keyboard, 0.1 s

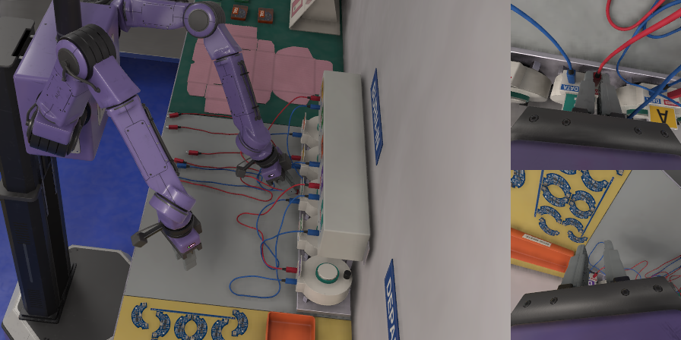R -37 1295 1031, 14 99 10, -58 0 81, 26. L 236 1467 1440, 58 81 -4, 7 0 100, 11. Base. Camera 2329, 6 70 71, 100 -9 0

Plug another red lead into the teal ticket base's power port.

L> d3 f1 l1 x11
